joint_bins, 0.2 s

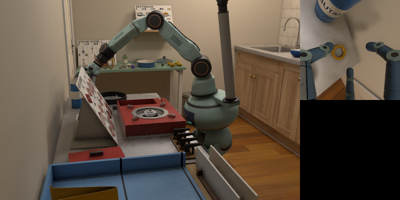R joints 26 30 89 60 25 -20, 635 -231 109, 65 3 -76, 46 -81 36, 75, tips 0 -46 147, 40 23 147, -39 23 147. Torso joints 180. Base. Camera 806 1535 535, -31 -91 -29, -95 32 0

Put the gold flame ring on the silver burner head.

129 140 125 162 121 107 134 128 128 128 128 128 128 128 128 128 128 128 128 128
